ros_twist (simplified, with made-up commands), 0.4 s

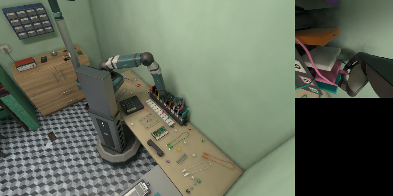R 198 -648 173, -36 -66 -65, 83 -55 10, 0, tips 16 37 105, 19 57 107, 7 45 63. Base. Camera -754 -692 1249, 64 26 -73, 39 -92 1

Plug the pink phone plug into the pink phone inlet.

twist: {linear: {x: 0.005, y: -0.002, z: 0.004}, angular: {x: -0.77, y: 0.43, z: 0.27}}
gripper: {position: 0.000}
thumb: {thumb_x: 0.000, thumb_y: 0.000, thumb_z: 0.000}
index: {index_x: 0.000, index_y: 0.000, index_z: 0.000}
middle: {middle_x: 0.000, middle_y: 0.000, middle_z: 0.000}
cmd_vel: {linear: {x: 0.000, y: 0.000}, angular: {z: 0.000}}
